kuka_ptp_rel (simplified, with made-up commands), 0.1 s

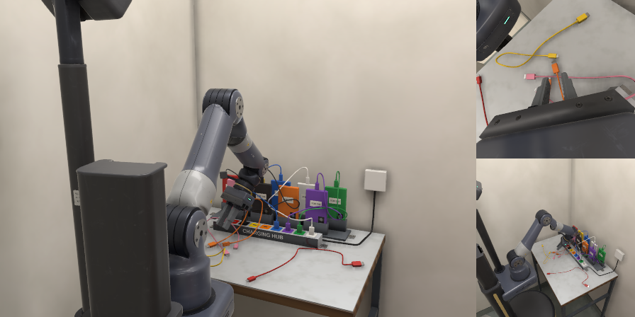R joints 7 50 75 19 88 25, 467 24 67, -48 38 -79, 62 79 0, 25. Torso joints 494. Base. Camera -803 -391 590, 94 27 -22, 27 -96 -1

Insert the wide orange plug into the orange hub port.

PTP_REL {A1 -0.01, A2 0.20, A3 -0.02, A4 0.01, A5 -0.17, A6 -0.05}
